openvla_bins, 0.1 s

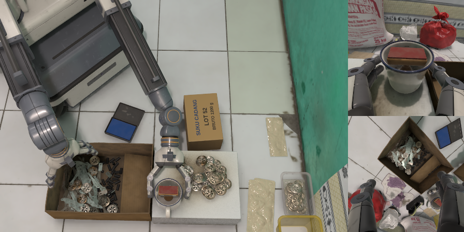R -290 144 1115, 0 44 90, 72 -62 30, 126, tips 0 -75 146, 12 74 147, -12 74 147. L -17 247 1251, -2 99 -13, -100 -2 2, 98, tips 0 58 147, 12 -57 147, -12 -57 147. Camera 1388, 0 -44 -90

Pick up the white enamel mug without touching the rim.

128 128 128 128 128 128 255 128 128 128 128 128 128 128 128 128 128 128 128 128 128 128 185 128 129 128 128 127 128 128 127 128
